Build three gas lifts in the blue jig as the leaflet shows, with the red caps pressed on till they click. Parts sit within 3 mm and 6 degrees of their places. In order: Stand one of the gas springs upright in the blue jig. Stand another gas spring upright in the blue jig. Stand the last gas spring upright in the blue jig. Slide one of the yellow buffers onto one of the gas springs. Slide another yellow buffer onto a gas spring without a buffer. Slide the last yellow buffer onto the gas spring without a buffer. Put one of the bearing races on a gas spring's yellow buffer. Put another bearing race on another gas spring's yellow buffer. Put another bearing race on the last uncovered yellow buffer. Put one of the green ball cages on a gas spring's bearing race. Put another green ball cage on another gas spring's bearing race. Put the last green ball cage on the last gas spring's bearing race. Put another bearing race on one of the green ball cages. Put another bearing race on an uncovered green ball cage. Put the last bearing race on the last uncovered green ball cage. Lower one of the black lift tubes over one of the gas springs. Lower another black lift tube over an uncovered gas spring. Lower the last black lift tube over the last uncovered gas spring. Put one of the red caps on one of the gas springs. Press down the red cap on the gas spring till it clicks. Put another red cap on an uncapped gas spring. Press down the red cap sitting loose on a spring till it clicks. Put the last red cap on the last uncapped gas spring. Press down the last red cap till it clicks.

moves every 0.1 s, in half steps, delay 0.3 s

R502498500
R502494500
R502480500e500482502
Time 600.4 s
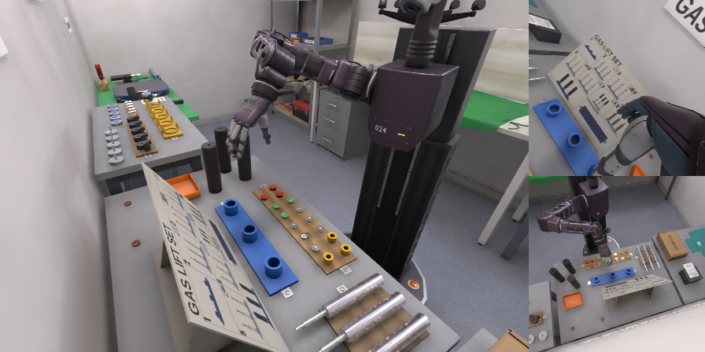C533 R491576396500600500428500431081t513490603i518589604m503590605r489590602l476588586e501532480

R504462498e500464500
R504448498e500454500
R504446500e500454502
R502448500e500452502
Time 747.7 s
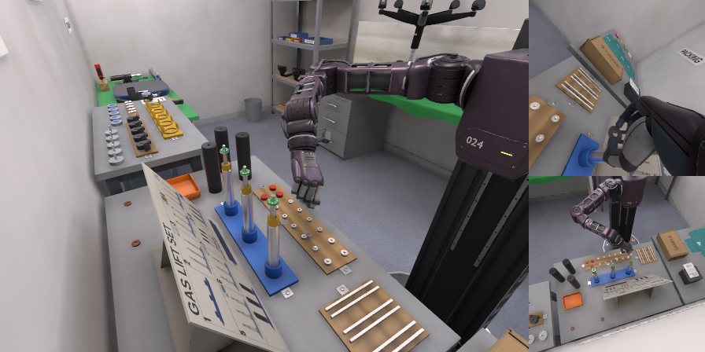C533 R518595367480597489522494403010t515523591i515554592m505538554r491535549l482534544e542549456

R475452481502538486500
R471460479502536486500
R467468477502536488500
R463478477502536488500
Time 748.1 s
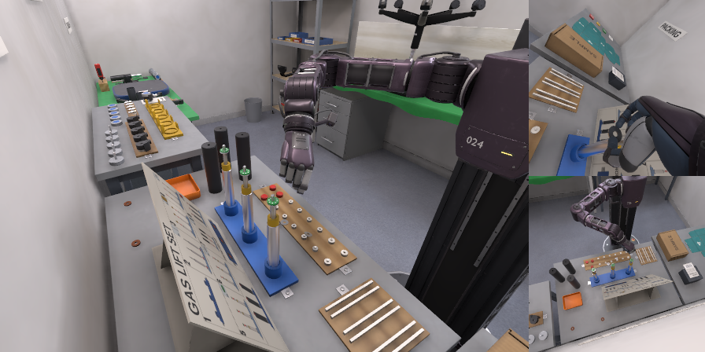C533 R513583364487599495495495400010t515523591i515554592m505538554r491535549l482534544e540543451

R463486475502534490500
R467494477500528492500
R475498483500520494500
R486500490500512496500
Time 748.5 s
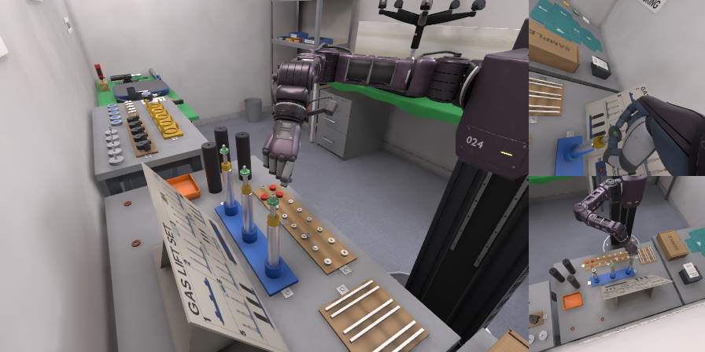C533 R506578360496600499470498405010t515523591i515554592m505538554r491535549l482534544e537540444

hold
hold
R502498498
hold
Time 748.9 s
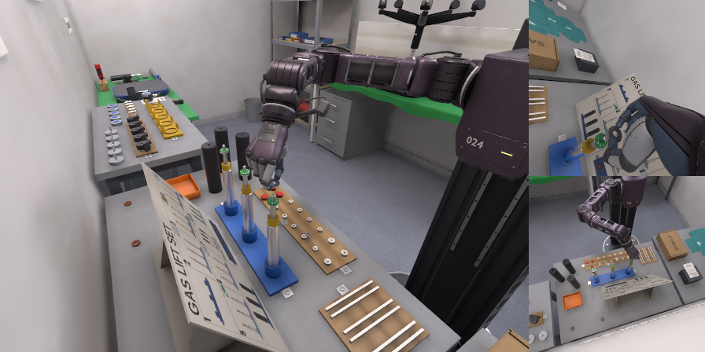C533 R501577357500600500458500409010t515523591i515554592m505538554r491535549l482534544e536539440

hold
hold
hold
hold
R504498500
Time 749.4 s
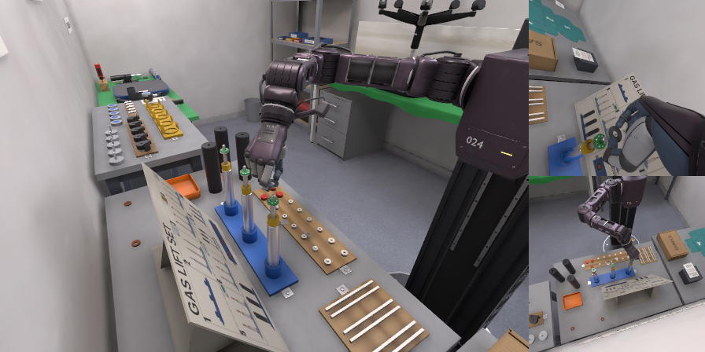C533 R501577357500600500458500409010t515523591i515554592m505538554r491535549l482534544e536539440

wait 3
R502506500496500496500
R502516500490500494500
R502522500486500490500
R502524500486500490500
R502522500490500492500
R502518500492500496500
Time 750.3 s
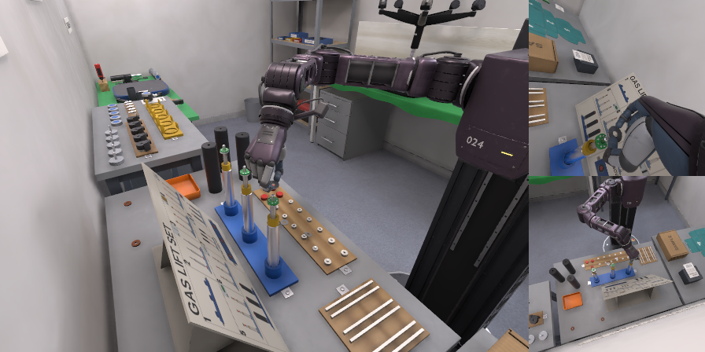C533 R501580357504600494458496409010t515523591i515554592m505538554r491535549l482534544e536542441

R504512500
R504512500
R504514498
R502516498t500502499i501496498
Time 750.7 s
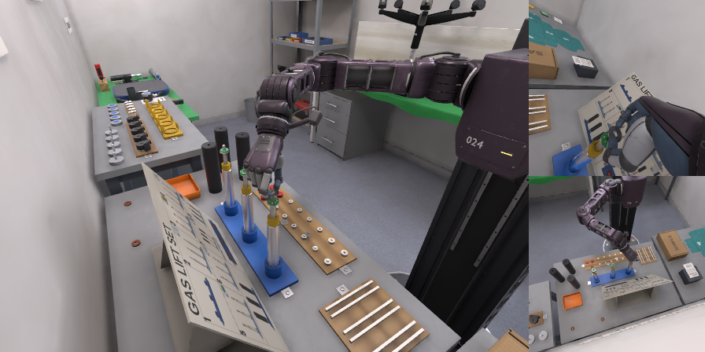C533 R501584357508599489458493410010t515523591i515554592m505538554r491535549l482534544e537545443

R502510498t500501500i500499500
R502504500t500499500i500501500
Rt499496500i499503500
Rt499494500i499506500
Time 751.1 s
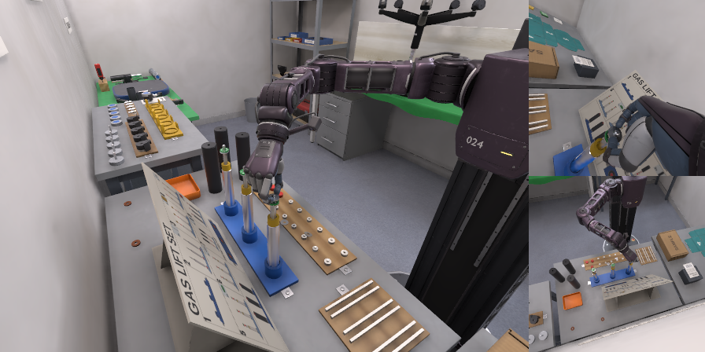C533 R501587357508599489458493410010t515523591i515554592m505538554r491535549l482534544e537547443

R504500498t499493501i499508500m500499504r500500502l500500501
Rt499496500m500500505l500500503
Rm500500505r500499505l500499503
Rm500500504
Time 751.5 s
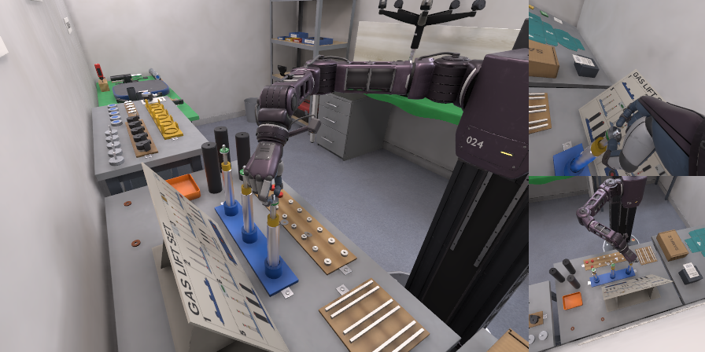C533 R501587357508599488458493410018t514518591i514559592m505537555r491535549l482534544e537547443

R502486500m500499503r500499504l500500501
R502462500r500500502l500500501
R508434504500496502500t500502499i500498499l501499502e502466504
R518410515500490504500t501505499i501495498m500500498r500500499l501499500
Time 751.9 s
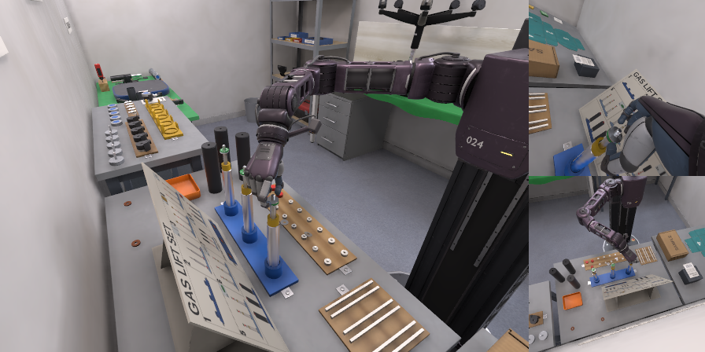C533 R501587357508599489458493410021t513516591i514562592m505537561r491534554l481533547e537547443

R533404533500482508500t500502500i500498500m500500501r500500501l501499502
R546412552500476512500t500504499i500497499m500500499r500500499l501500500
R562436568500472512500t500499501i500502501m500500502r500500501l500500501
R571462581500470512500l500500501
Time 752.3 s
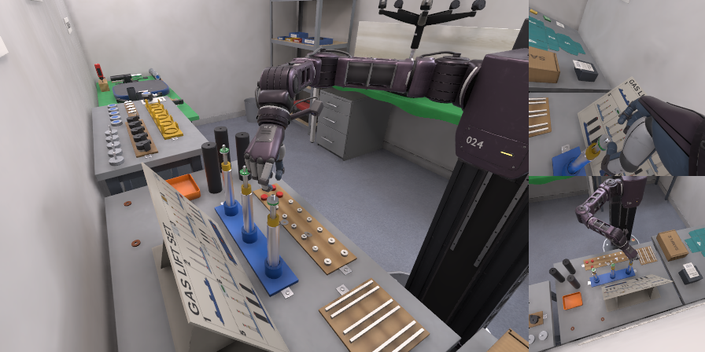C533 R503573359507599489462492408017t514519590i514559591m505536561r491534555l482533548e538540446

R573500583500468514500l500500501
R566540572500466514500
R552576556500466514500
R539600539500468514500e540532549
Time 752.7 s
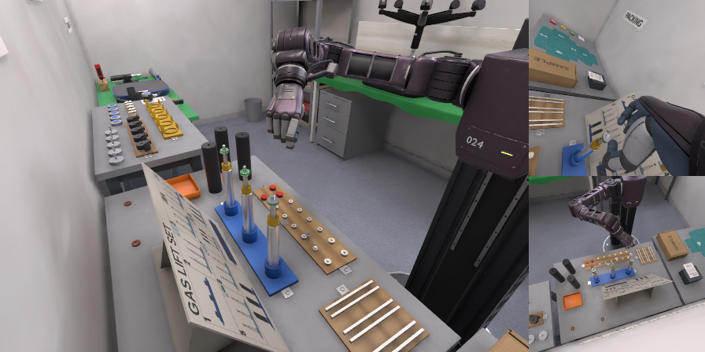C533 R517563376498599488484488402017t514519591i514561592m505536562r491534555l482532550e545539462

R527614527500468512500e529528535
R519618517500470512500
R514618512500472512500
R512618510500472512500
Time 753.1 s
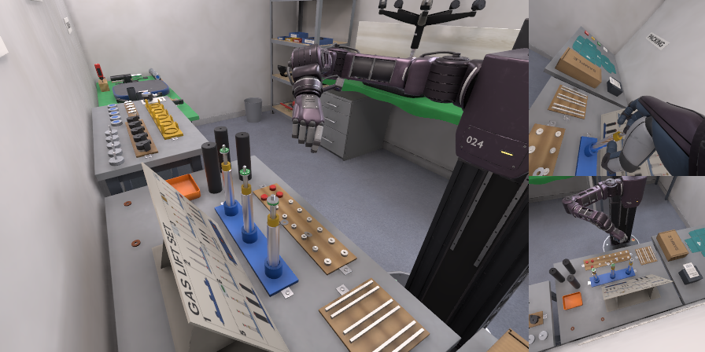C533 R524578384492599487505487401018t514518591i514561592m505536563r491534556l482533550e553546472

R512618510500472512500
R512616510500472514500
R512612510498474514500
R512608510498474512500e494536486
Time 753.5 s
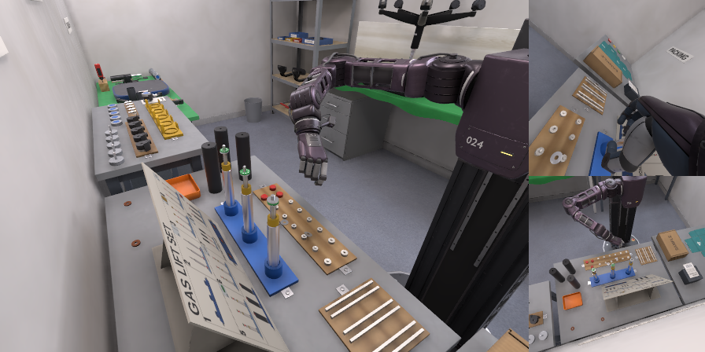C533 R527605387486598484529488405018t514518591i514561592m505536563r491534556l482533550e554553473

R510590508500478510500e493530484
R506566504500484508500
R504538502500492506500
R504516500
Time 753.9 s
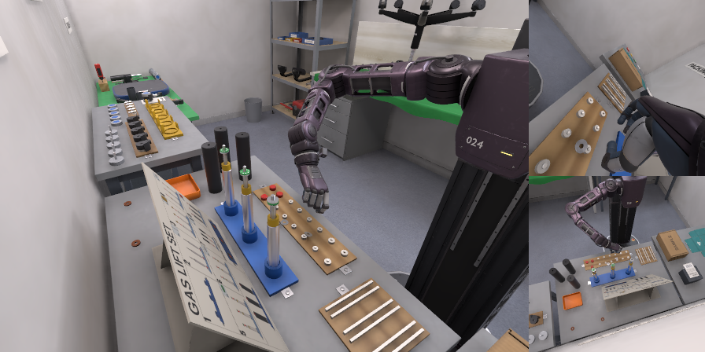C533 R529625389482596480544489411018t514518591i514561592m505536563r491534556l482533550e553560470

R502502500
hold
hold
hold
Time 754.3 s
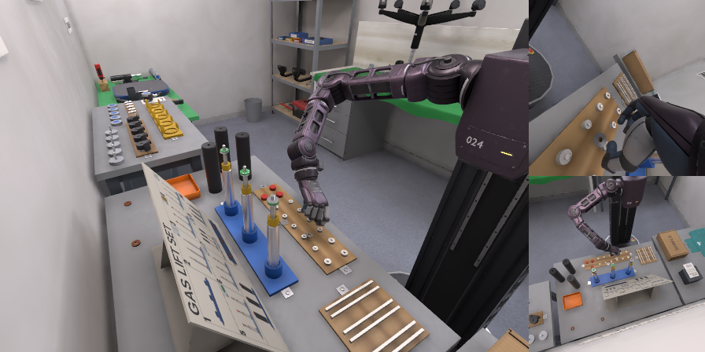C533 R529632390480596479549491413018t514518591i514561592m505536563r491534556l482533550e553562469

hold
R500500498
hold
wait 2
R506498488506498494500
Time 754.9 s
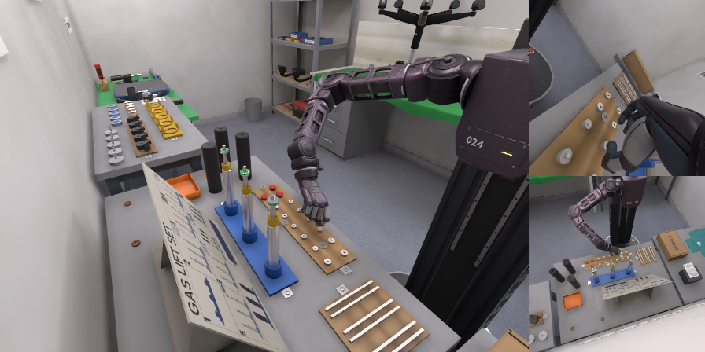C533 R529632390480596479549491413018t514518591i514561592m505536563r491534556l482533550e553562469

R511500478510498490500
R517502467517500485500
R521502459521502483500
R522502457523502481500
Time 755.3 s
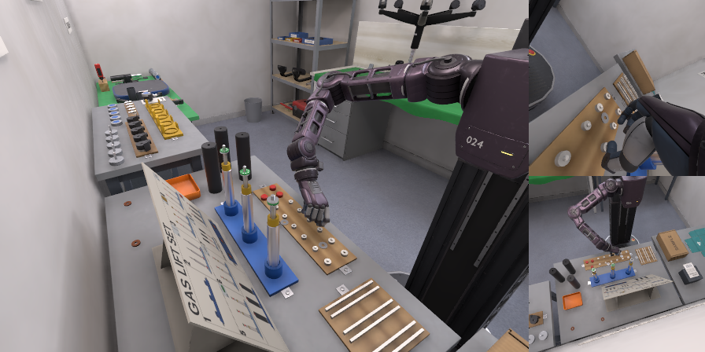C533 R530632388484597482550492414018t514518591i514561592m505536563r491534556l482533550e551562467

R519500461521500483500
R515500471514500486500
R511500478510500490500
R506500488
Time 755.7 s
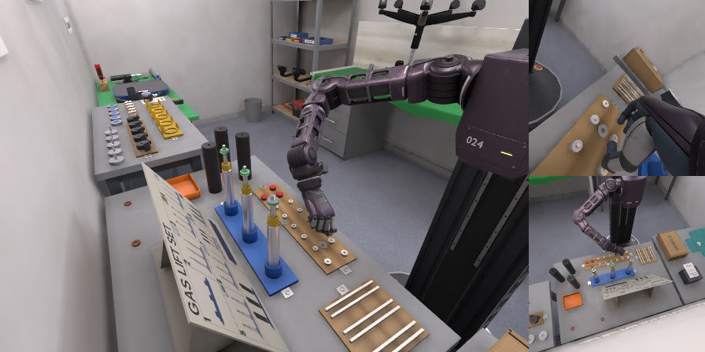C533 R534633381496600496548499412018t514518591i514561592m505536563r491534556l482533550e545563458

hold
hold
hold
R502514500e500500500
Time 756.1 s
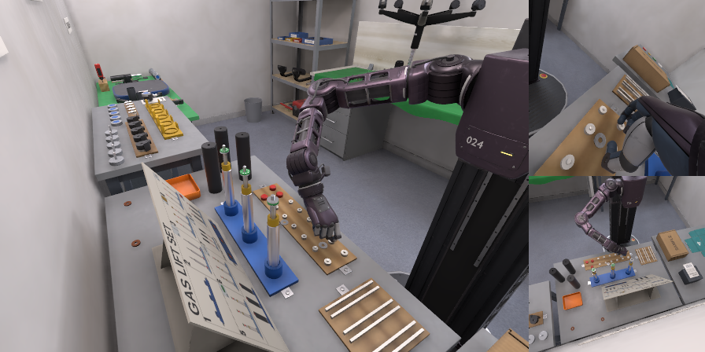C533 R535633378500600501548500412018t514518591i514561592m505536563r491534556l482533550e543564454

R502530500e500508496
R502542500e500518490
R502546498e502522490
R502538498498500502500
R502526500t500505500i500495500
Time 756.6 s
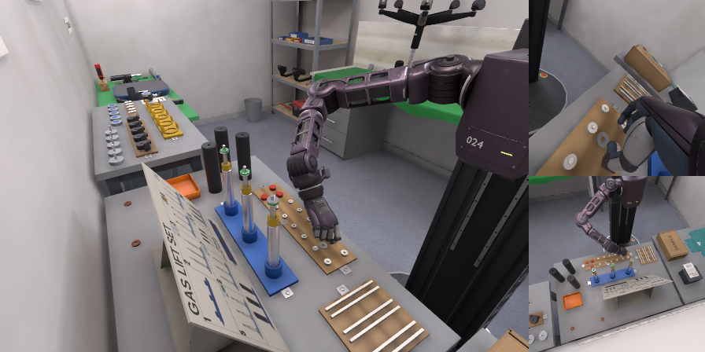C533 R536638378500600501548500412018t514518591i514561592m505536563r491534556l482533550e543566452

R500512500
R502506498t501505500i501495500
Ri501495500
Ri501495500
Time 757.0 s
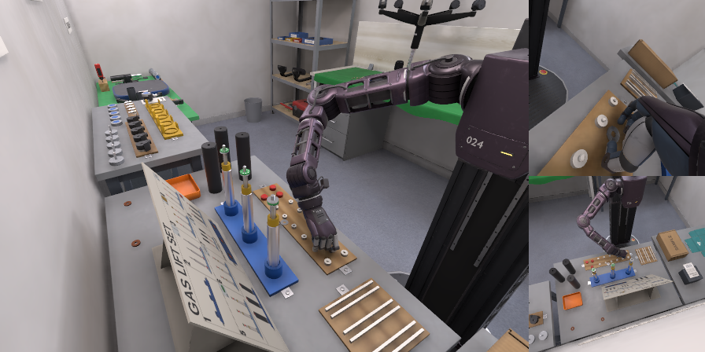C533 R535644378500600499548500412013t514522591i514558591m505536563r491534556l482533550e544569451

Ri500500501
Rt500499499i500499499m500500499r500500499
R500502502t500502498i500497498m500500497r500500497l500500498
Rl501500498
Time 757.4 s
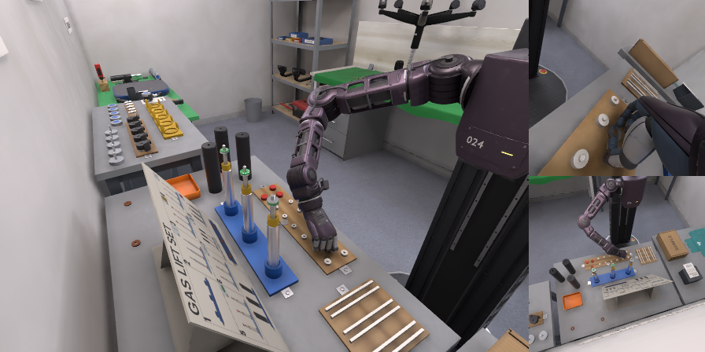C533 R536644378500600499548500412010t514523591i515554592m505536563r491534556l482533550e544569451

Rt500504499i500496499m500500497
R502492500m500500497r500500498l501501498
R502478498r500500498
R498456498500504500500t501503499m500500497r500500498l500500498
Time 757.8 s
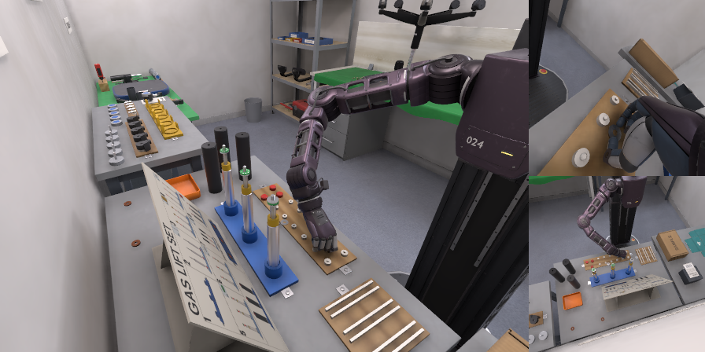C533 R535644378500600500548500412010t514523590i515554591m505536559r492534553l483533548e544569451

R492436500500508500500t501502499i501497499r500501498l500500498
R480422503500516500500l500501499
R464414505500526500500i500498500
R452414506500534500500m500500501e503450526
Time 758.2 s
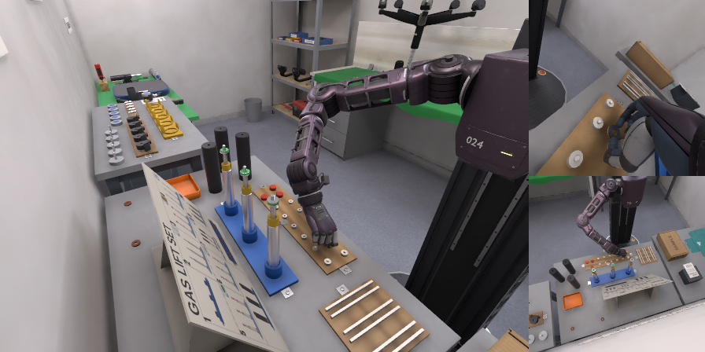C533 R535636378500600500546500411009t514523591i515554591m505536556r492534551l482533546e544565454

R448418506500538500500e503452522
R448422506500538500500i501496499r500500501e503462516
R446422506500538500500
R446424508500538500500
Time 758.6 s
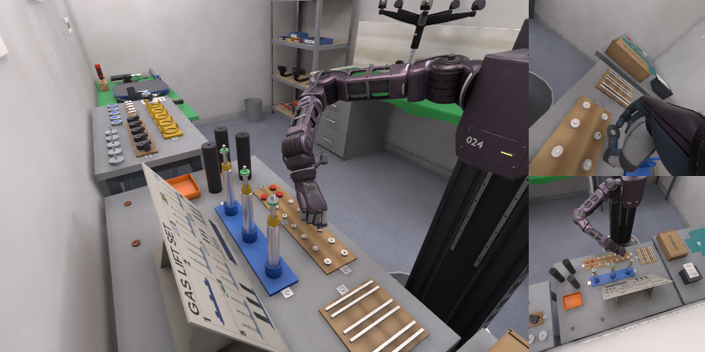C533 R524618380500600500523500403009t515524590i515554592m505536557r492535550l482534545e544556458

R448424508500538500500
R448424506500538500500
R448424506500540500500
R446426508500540500500
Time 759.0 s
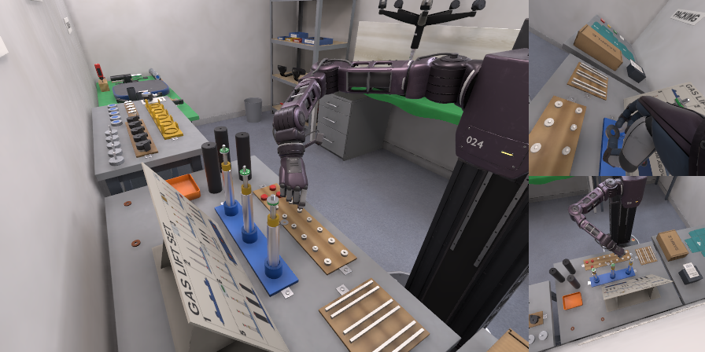C533 R513602382500600500496500400009t515524590i515554592m505536557r492535551l482534545e545550461

R448428508500538500500
R446432508502538500500
R444436506502538500500e494468488
R444448506500536502500
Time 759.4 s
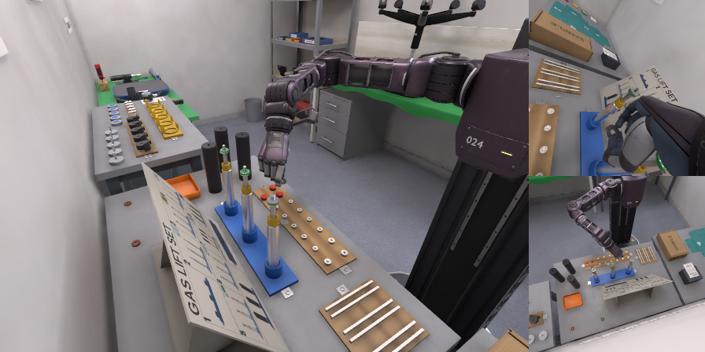C533 R503589383500600499472500404009t515524590i515554592m505536557r492535551l482534545e545545461

R444460506500534502500
R452476506500530500500t499502499i500496497
R462490505500522500500i500495497r500500499
R476498503500512502500t500503499
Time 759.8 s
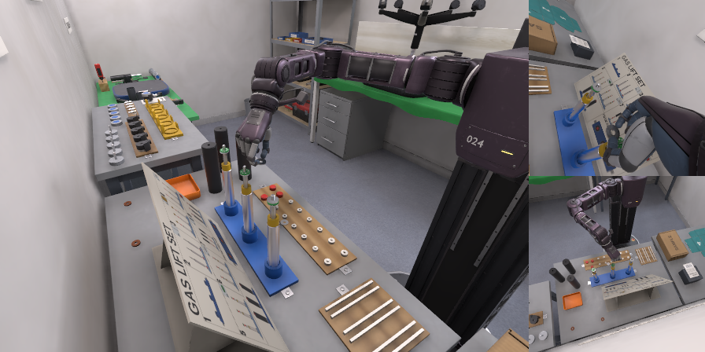C533 R490578385500600500446500416009t515524590i515554592m505536557r492535551l482534545e543540458

hold
Rm500501499
hold
hold
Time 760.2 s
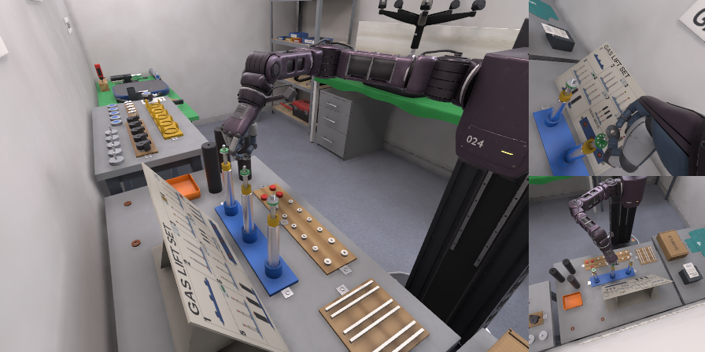C533 R485577386500600500440500420009t514523591i515553591m505536557r492535550l482534545e542539455

hold
hold
hold
R504500500
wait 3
R500504498498500494500
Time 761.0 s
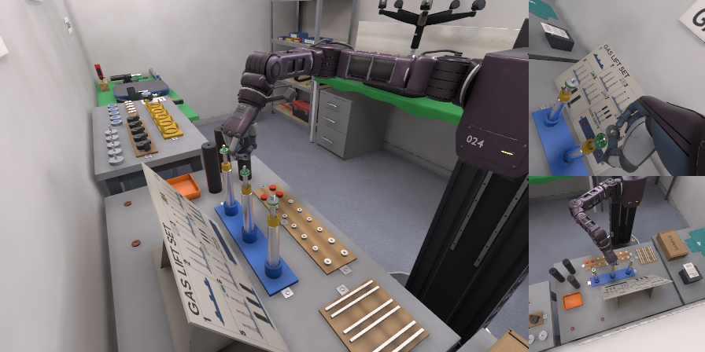C533 R486577386500600500440500420010t514523591i515553591m505537556r492535550l482534545e542539455

R498512500494502488500
R498518500490502486500
R498522502488500486500
R498520502490498488500
R498518500494500490500
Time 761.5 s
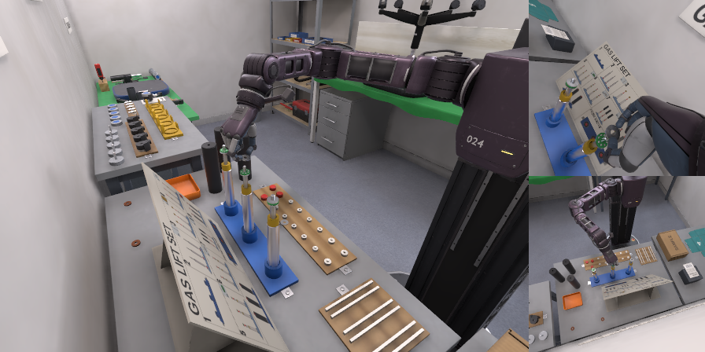C533 R485580386506600496439501421010t515523591i515553591m505537556r492535550l482534545e541540455

R500514498
R502512498
R504514500
R504516500t500502499i501497499
